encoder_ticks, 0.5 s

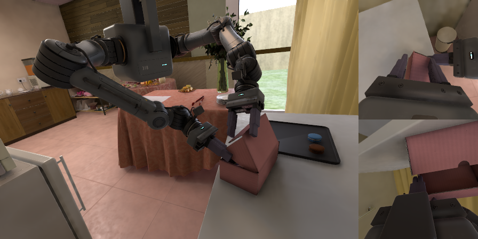R joints 86 46 -130 109 20 -59 -80, 612 -214 896, 92 -1 -40, 1 100 0, 1. L joints 99 -4 -126 60 -11 21 -99, 637 -185 965, 21 -68 -70, -96 1 -29, 55. Torso joints 387. Base. Camera 800 -592 1184, -65 66 -37, 74 67 -11
3027,2569,571,3286,2271,1372,1139,1,3178,2007,611,2734,1919,2290,927,55,387,0,0,2048

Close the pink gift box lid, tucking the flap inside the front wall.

3025,2570,574,3286,2265,1374,1143,0,3167,2017,643,2736,1885,2281,895,55,388,0,0,2048
